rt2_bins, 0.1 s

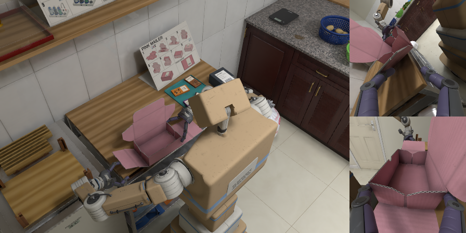R 398 -80 57, -2 93 -37, 100 2 0, 126, tips 0 -81 142, 0 80 143. L 385 262 43, 2 -93 -37, -70 25 -67, 57, tips 0 37 146, 0 -37 147. Base. Camera -455 704 1484, 48 -46 -75, -69 -73 0

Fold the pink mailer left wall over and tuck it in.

0 128 128 128 128 128 128 0 128 126 126 128 135 123 128 128 128 128 128 128 139 128 128 128 128 128 128 128 128 128
